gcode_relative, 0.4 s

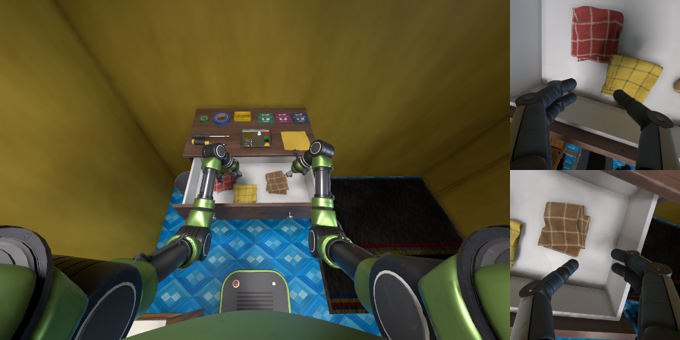R 616 -221 183, 31 -7 -95, 34 -92 18, 47, tips 0 -33 146, 12 31 147, -12 32 146. L 591 139 162, 3 18 -98, 16 -97 -17, 53, tips 0 36 145, 12 -35 147, -12 -35 147. Base. Head 0 54. Camera 108 -1 921, 58 0 -81, 0 -100 0

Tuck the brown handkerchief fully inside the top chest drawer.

T1 G91 G1 X5.9 Y4.1 Z-8.6 A-5.3 B-2.5 C13.0 S56.1
T2 G91 G1 X0.0 Y-0.3 Z0.4 A0.0 B0.0 C0.0 S53.8
